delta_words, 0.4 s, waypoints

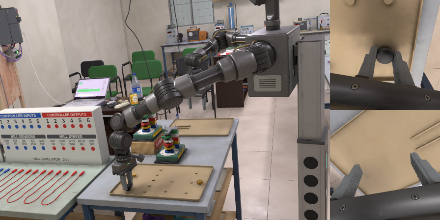R 125 595 2065, 0 100 0, -82 0 58, 86. L -248 718 1399, 0 100 0, -54 0 -84, 28. Base. Camera 746, -3 27 96, 99 12 0

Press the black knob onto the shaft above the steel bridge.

R right 0 L right 4 up 20 away 6 tipaway 0 close 16 B500500500
